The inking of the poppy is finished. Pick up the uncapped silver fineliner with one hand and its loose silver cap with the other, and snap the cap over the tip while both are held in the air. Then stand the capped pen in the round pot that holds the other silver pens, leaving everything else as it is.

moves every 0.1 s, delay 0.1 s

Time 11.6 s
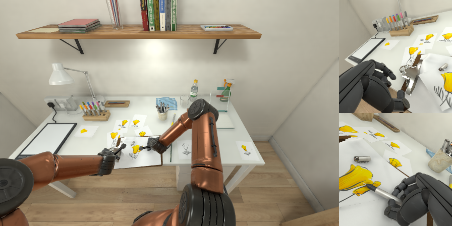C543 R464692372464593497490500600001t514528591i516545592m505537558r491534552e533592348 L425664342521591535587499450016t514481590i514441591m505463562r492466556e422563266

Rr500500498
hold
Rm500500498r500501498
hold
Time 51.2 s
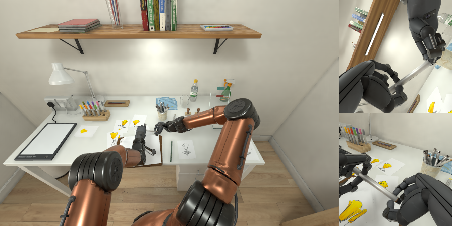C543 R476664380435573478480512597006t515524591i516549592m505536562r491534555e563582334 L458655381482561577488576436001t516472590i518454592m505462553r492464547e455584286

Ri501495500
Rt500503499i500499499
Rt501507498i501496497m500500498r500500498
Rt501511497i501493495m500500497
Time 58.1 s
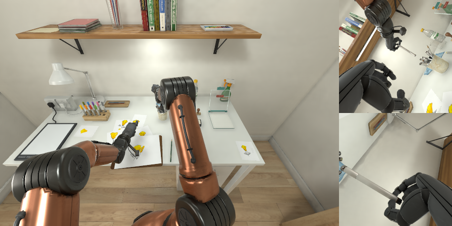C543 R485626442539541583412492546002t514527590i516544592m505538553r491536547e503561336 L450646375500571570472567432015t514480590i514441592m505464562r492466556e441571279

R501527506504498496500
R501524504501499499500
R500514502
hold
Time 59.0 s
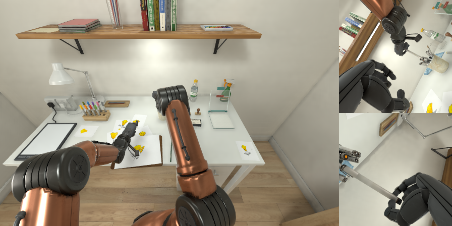C543 R485637445539535585410494543002t514527590i516544592m505538553r491536547e502569339 L450646375500571570472567432015t514480590i514441592m505464562r492466556e441571279

R502506500505500498500
R502508500506500498500
R501509500506500499500
R501511501505500499500
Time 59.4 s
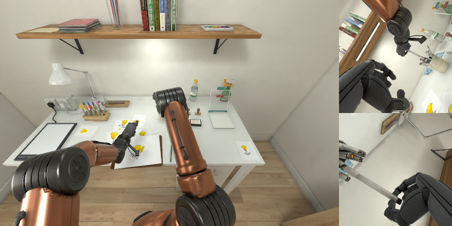C543 R485640445539528588410493543002t514527590i516544592m505538553r491536547e500574341 L450646375500571570472567432015t514480590i514441592m505464562r492466556e441571279

R502514502505500498500
R502518502
R501522502
R501522503
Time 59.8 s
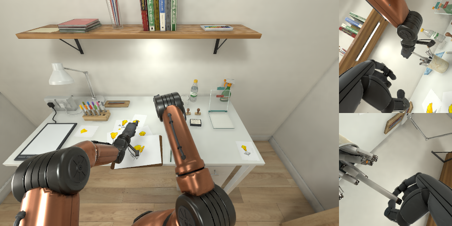C543 R486647446540523589410492543002t514527590i516544592m505538553r491536547e499579342 L450646375500571570472567432015t514480590i514441592m505464562r492466556e441571279

R501522503
R501521503
R500518502
R500514501
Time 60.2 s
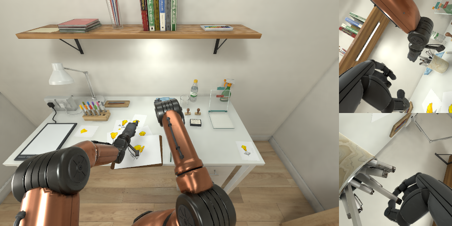C543 R486657447540523589410492543002t514527590i516544592m505538553r491536547e498590345 L450646375500571570472567432015t514480590i514441592m505464562r492466556e441571279

R501511501
R501509501
R500508501
R499504500
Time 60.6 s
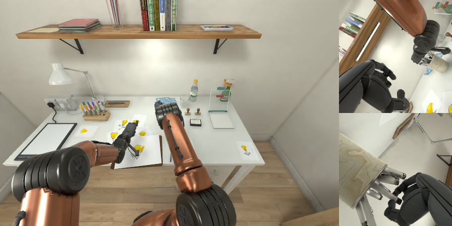C543 R487661448540523589410492543002t514527590i516544592m505538553r491536547e498594345 L450646375500571570472567432015t514480590i514441592m505464562r492466556e441571279

R500502499
hold
hold
R500499500t501502499i501496498
Rt500501500i500499500
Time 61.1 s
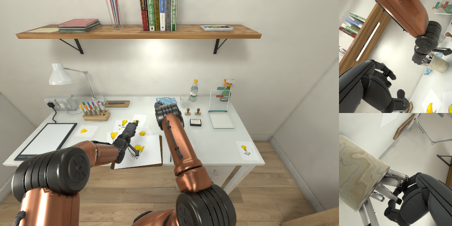C543 R487662448540523589410492543002t514527590i516544592m505538553r491536547e498595345 L450646375500571570472567432015t514480590i514441592m505464562r492466556e441571279

Rt500499500i500501500
Rt500497500i500503500
Rt500495500i500504499
hold
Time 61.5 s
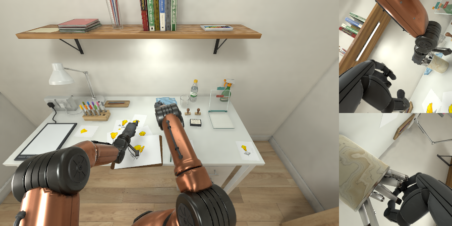C543 R487662448540523589410492543005t514525590i516546592m505538553r491536547e498595345 L450646375500571570472567432015t514480590i514441592m505464562r492466556e441571279

Rt500501500i499506500m500499503r500499503
Rt500504500i499504500m500498506r500499504
Rm500498506r500499504
Rt501502500m500500505r500499505
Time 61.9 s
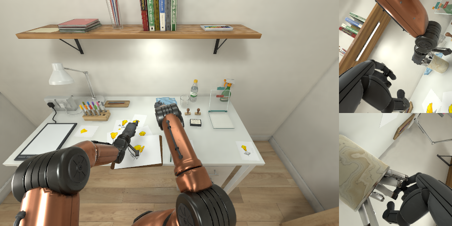C543 R487662448540523589410492543008t514524591i515552592m505537556r491535549e498595345 L450646375500571570472567432015t514480590i514441592m505464562r492466556e441571279

Rm500500504
Rr500499503
R500498500
R500489498
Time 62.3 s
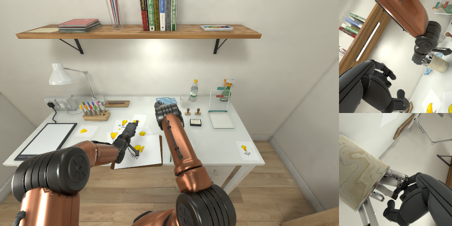C543 R487662448540523589410492543006t515525591i515553592m505536562r491534554e498595345 L450646375500571570472567432015t514480590i514441592m505464562r492466556e441571279

R499479495r500500501
R498471490
R499467484e502462492
R499464478e504457489
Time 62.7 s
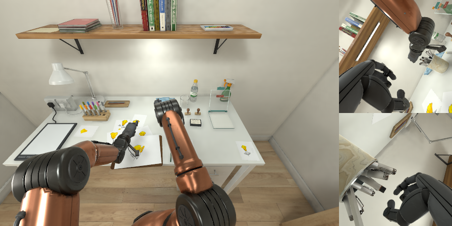C543 R486652445540523589410492543006t515526591i515553592m505536562r491534556e498582343 L450646375500571570472567432015t514480590i514441592m505464562r492466556e441571279

R499463475
R499469478
R499478484
R500489492 L500500500
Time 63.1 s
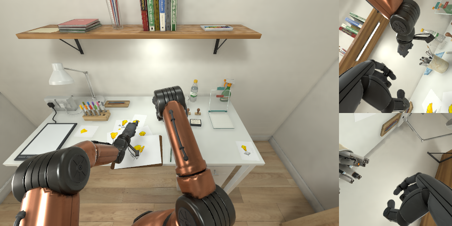C543 R485638435540523589410492542006t515526591i515553592m505536562r491534556e499567338 L450646375500571570472567432015t514480590i514441592m505464562r492466556e441571279

hold
hold
hold
hold
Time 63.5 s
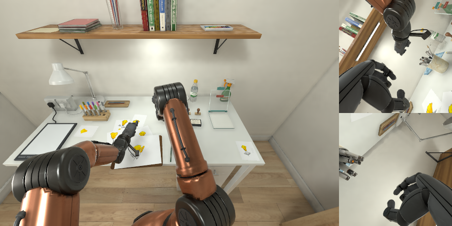C543 R485637434540523589410492542006t515526591i515553592m505536562r491534556e500566337 L450646375500571570472567432015t514480590i514441592m505464562r492466556e441571279

hold
hold
hold
hold
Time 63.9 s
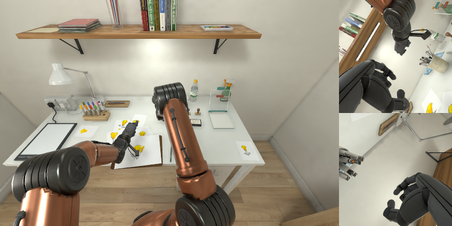C543 R485637434540523589410492542006t515526591i515553592m505536562r491534556e500566337 L450646375500571570472567432015t514480590i514441592m505464562r492466556e441571279

hold
hold
hold
hold
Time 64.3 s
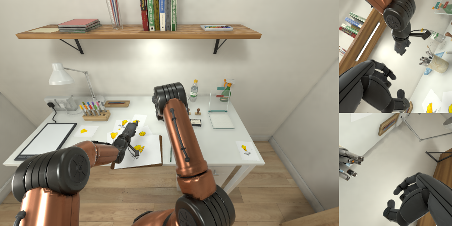C543 R485637434540523589410492542006t515526591i515553592m505536562r491534556e500566337 L450646375500571570472567432015t514480590i514441592m505464562r492466556e441571279

done
